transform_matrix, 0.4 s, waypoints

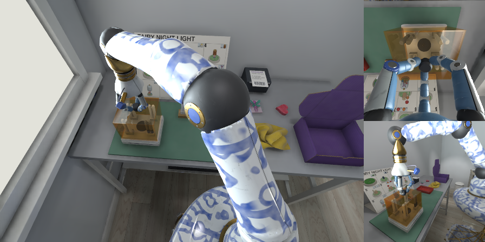R 331 483 186, 0 1 -100, 24 97 1, 22, tips 0 -17 145, 18 10 145, -18 10 145. Camera 7 177 699, 52 20 -83, 36 -93 0
matrix: -0.972 0.235 -0.001 0.331 0.235 0.972 0.010 0.483 0.003 0.009 -1.000 0.186; gripper: 0.022; thumb: 0.000 -0.017 0.145; index: 0.018 0.010 0.145; middle: -0.018 0.010 0.145

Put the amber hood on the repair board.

matrix: -0.972 0.235 -0.001 0.331 0.235 0.972 0.010 0.483 0.003 0.010 -1.000 0.215; gripper: 0.007; thumb: 0.000 -0.004 0.139; index: 0.002 0.001 0.137; middle: -0.001 0.001 0.137
